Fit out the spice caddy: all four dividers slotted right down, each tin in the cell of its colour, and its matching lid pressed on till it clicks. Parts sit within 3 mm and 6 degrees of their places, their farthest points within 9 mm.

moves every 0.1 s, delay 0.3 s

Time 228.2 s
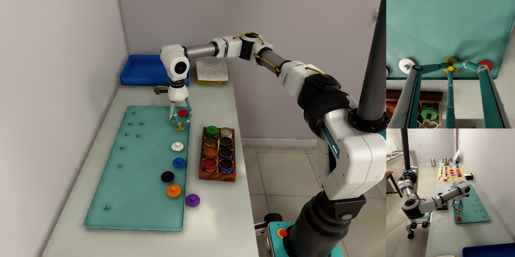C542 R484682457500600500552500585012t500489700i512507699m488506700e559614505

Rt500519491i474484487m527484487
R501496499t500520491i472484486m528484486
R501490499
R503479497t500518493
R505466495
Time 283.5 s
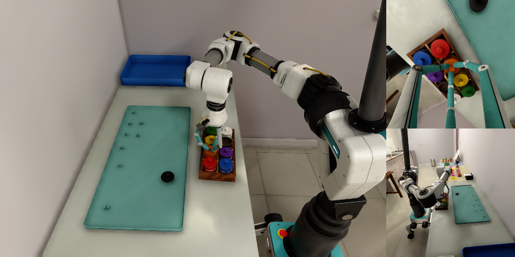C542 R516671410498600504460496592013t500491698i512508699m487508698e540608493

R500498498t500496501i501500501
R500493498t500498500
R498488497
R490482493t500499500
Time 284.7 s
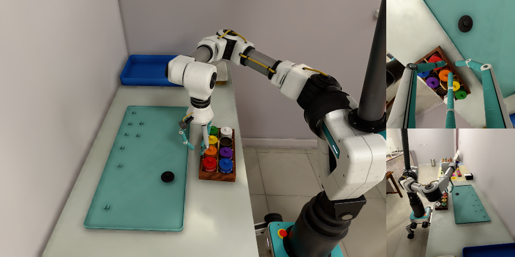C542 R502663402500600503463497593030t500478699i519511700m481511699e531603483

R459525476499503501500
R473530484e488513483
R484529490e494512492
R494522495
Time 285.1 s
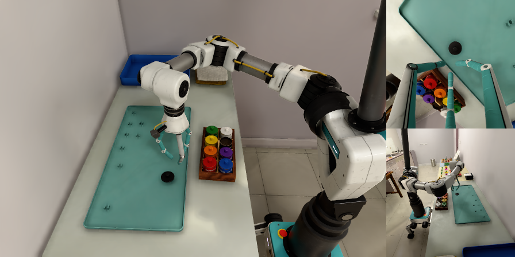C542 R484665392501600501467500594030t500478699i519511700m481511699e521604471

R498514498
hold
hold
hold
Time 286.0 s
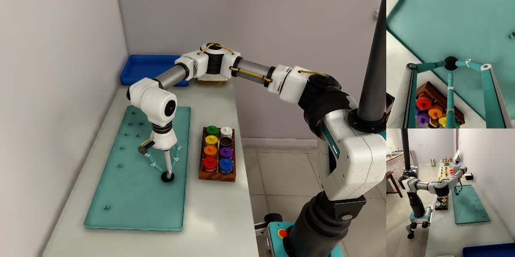C542 R477676388500600500469500595030t500478699i519511700m481511699e518609467

R501513500m497502501
R501510499
hold
R501502499
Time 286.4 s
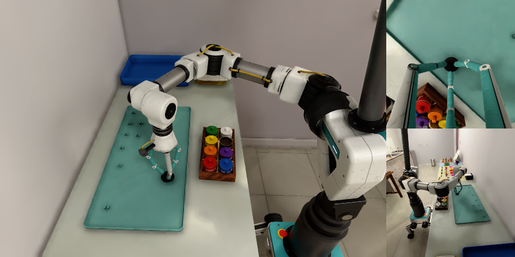C542 R477679388500600500469500595025t500481699i516509699m484509699e518610467

R501500499
hold
hold
Rt500502500i497499500m502499500
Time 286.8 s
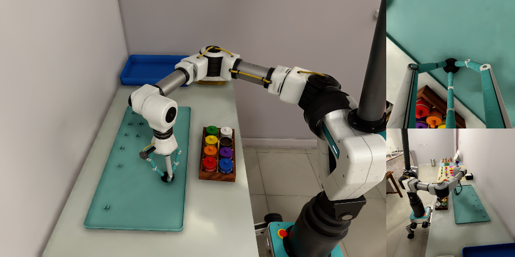C542 R477682388500600500469500595026t500481699i517509699m483510699e518612467

Rt500505500i496498500m504498500
Ri496498500
Rt500505500i496498500m504498500
Rt500504500i496498500m504498500
Rt500504500i496498500m504498500
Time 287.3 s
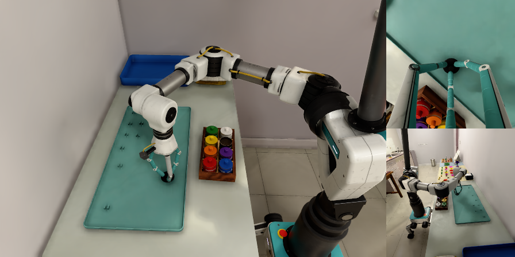C542 R477682388500600500469500595020t500484699i514508699m485509699e518612467

Rt500505500i495497500m504497500
Rt500501500i499499500m501499500
Rt500507497i489494495m511494496
Rt500515493i479488490m521488490
R501498499t500521491i472484486m528484486
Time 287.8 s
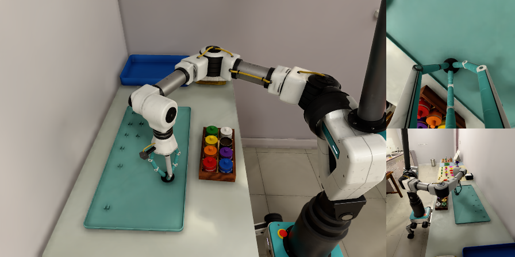C542 R477682388500600500469500595011t500489700i511506700m489507700e518612467

R501493499
R502484500
R507469503
R514455507i472485486
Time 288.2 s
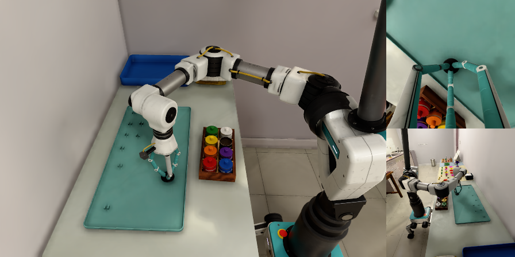C542 R477682388500600500469500595008t500491698i510505699m490506699e518612467

R526449515
R539452523
R550463531501500500500
R558474536e535490542
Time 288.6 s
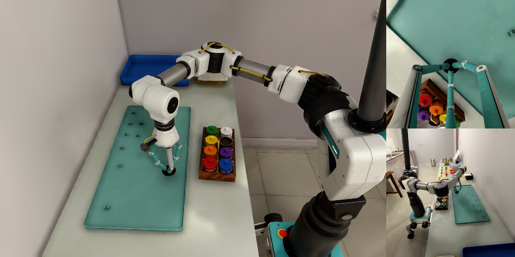C542 R478675389500600500469500595008t500491698i510505699m490506699e519608468

R563485538502500500500
R564492540
R566497540
R565499540501500499500
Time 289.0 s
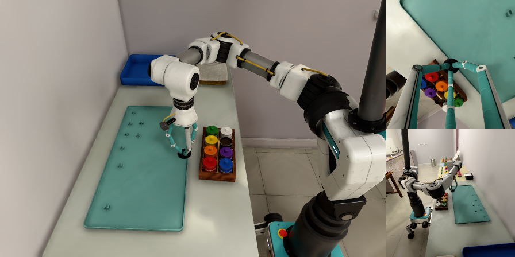C542 R494661400499600500468499595008t500491698i510505699m490506699e527603478

R564500539t500518493i472486486m528485486
R561503537502500499500e554507537
R550507530e548507530
R537510521e538507522
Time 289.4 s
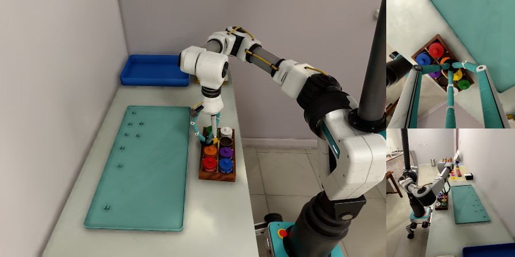C542 R515660413498600501468498595008t500491698i510505699m490506699e541603493

R522510511
R511508505
R504504501
hold
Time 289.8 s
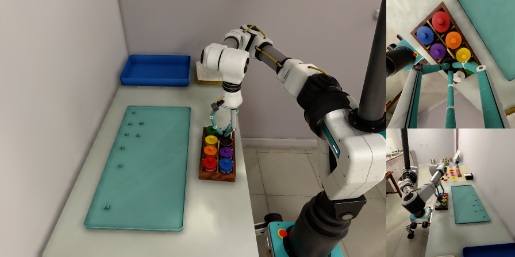C542 R530663423498600503468497595008t500491698i510505699m490506699e556605503

hold
hold
R501504499
R502509499
R502515499i471487486m529486486
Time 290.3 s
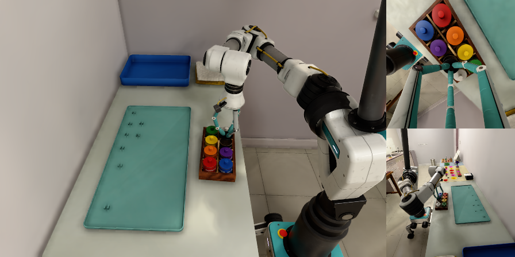C542 R532664424499600503468497595008t500491698i510505699m490506699e559606505

R502518499
R501518499
R501516499
R501514499
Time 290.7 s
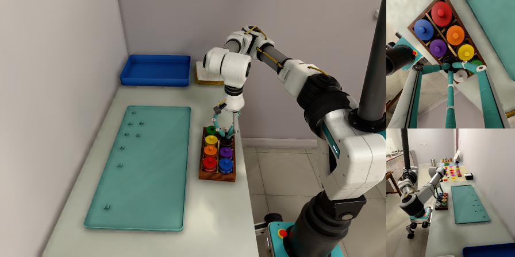C542 R532667424499600503468497595008t500492698i510506699m490506699e559607505

R501512499
R501513499
Rt500519492i473484487m526484487
hold
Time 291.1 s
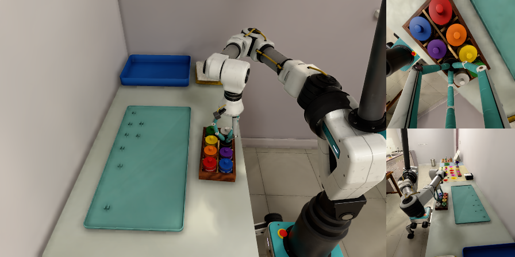C542 R532671424499600503468497595008t500492698i509506699m490506699e559609505

hold
hold
R501502499t500514495i480488492m520488492
R501494499t500505499i493496498m507496498
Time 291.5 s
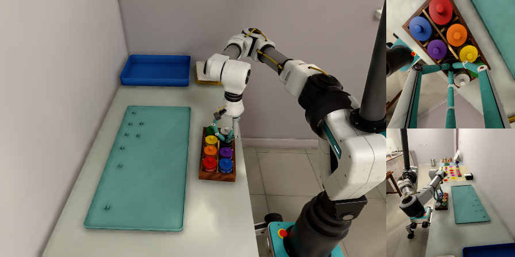C542 R532672424499600503468497595008t500492697i509506698m490507698e559610505

R501492499t500499500i500501500m499500500
Rt500499500i501501500m499501500
Rt500498499i501501499m499501499
Rt500498500i501501500m499501500
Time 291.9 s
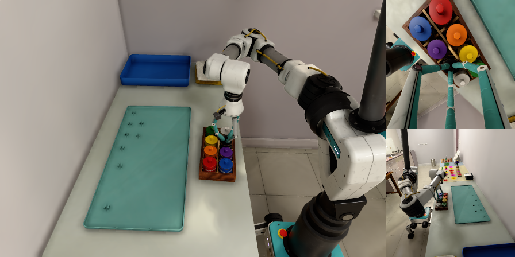C542 R532672424499600503468497595010t500491698i510506698m489507698e559610505

R501498499t500493500i505502500m495503500
Rt500492501i506503501m495503501
Rt500492502
Ri503501501m498501501
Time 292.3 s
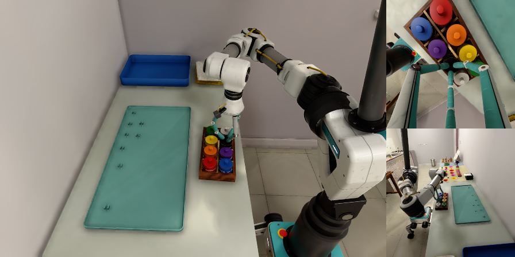C542 R532670424499600503468497595014t500489697i512508698m487508698e559609505

Rt500497501
hold
Rm499500500
Ri501501500
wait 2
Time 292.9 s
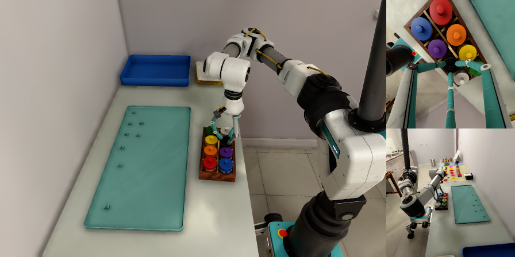C542 R532670424499600503468497595031t500478699i519511699m481511699e559609505

R501494499t500496500i503502500m497502500
R500487499t500490500i508505500m492505500
R497475499t500486500i512507500m488507500e502489500
R492465500
R479459501
R466459503499500499500
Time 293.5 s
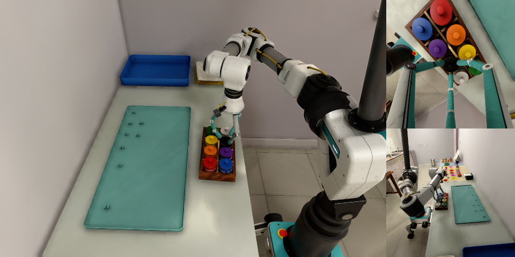C542 R532668424499600503468497595044t500471700i524514700m476514699e559609505

R453463505
R447468506498500499500
R446473506
R450477505
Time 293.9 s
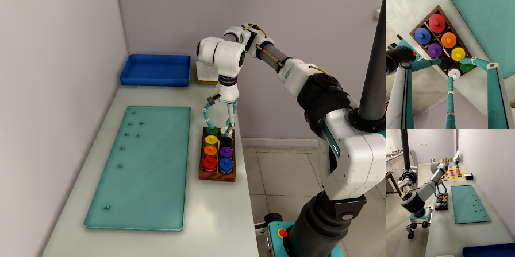C542 R525656425500600502468498595060t500463699i531518700m469518699e557604503

R461483504499500501500e488493491
R473487503
hold
R494495500
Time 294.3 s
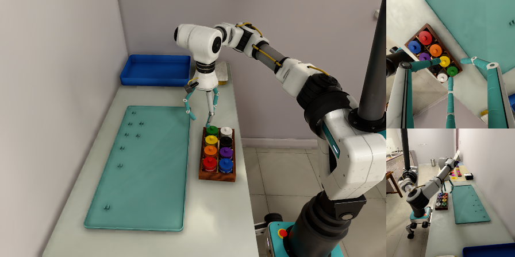C542 R508648427501600501468500595060t500463699i532518700m469518699e550602499

hold
hold
hold
hold
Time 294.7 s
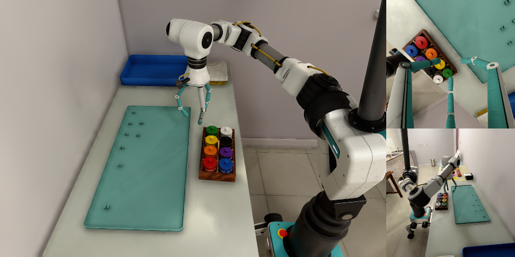C542 R502646427500600500468500595060t500463699i532518700m469518699e548600498

hold
hold
hold
hold
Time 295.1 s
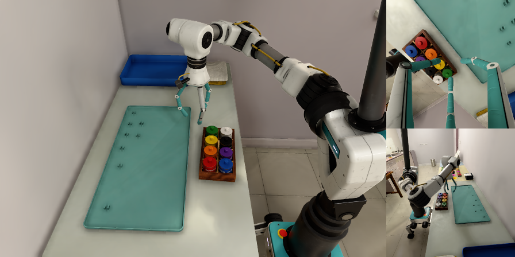C542 R502645427500600500468500595060t500463699i532518700m469518699e548600498

hold
hold
hold
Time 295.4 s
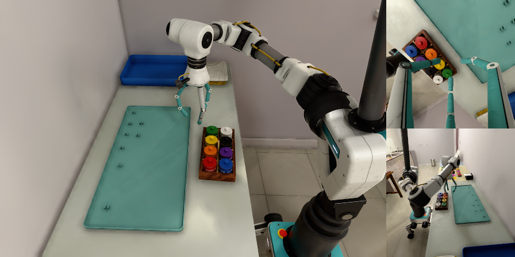C542 R502645427500600500468500595060t500463699i532518700m469518699e548600498

R501499499
done
